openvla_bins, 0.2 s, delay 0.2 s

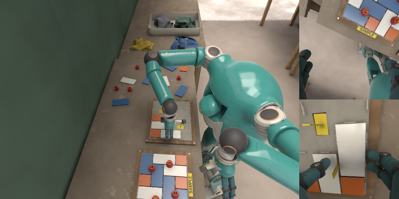R 111 177 1132, 7 59 80, -9 80 -59, 64, tips 0 -42 145, 12 40 146, -12 40 146. L 236 272 708, 5 69 72, -29 -68 68, 126, tips 0 75 145, 12 -74 147, -12 -74 147. Base. Camera 995, -5 -69 -72

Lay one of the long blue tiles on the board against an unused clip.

102 111 144 124 125 126 135 128 128 128 128 128 128 128 128 128 128 128 128 128 128 128 255 128 128 128 128 128 128 128 128 128 128 128 128
